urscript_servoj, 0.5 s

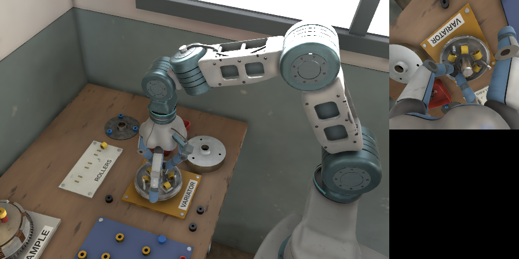R joints 81 -98 25 95 0 60 -6, 477 -45 68, 0 0 -100, 92 39 0, 12, tips 0 -14 157, 112 0 147, 0 17 157, -112 0 147. Torso joints 485. Camera 130 449 764, 34 -64 -69, -86 -52 5
servoj([1.4184, -1.7149, 0.4342, 1.6527, 0.0038, 1.0545, -0.1069])
rq_move(236)
set_thumb([0.000, -0.014, 0.157])
set_index([0.112, 0.000, 0.147])
set_middle([0.000, 0.017, 0.157])
set_ring([-0.112, 0.000, 0.147])
set_torso([0.485])

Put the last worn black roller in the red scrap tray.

servoj([1.3738, -1.6036, 0.3624, 1.5732, -0.0002, 1.2018, -0.4822])
rq_move(255)
set_thumb([0.000, -0.013, 0.156])
set_index([0.111, 0.000, 0.148])
set_middle([0.000, 0.015, 0.156])
set_ring([-0.111, 0.000, 0.148])
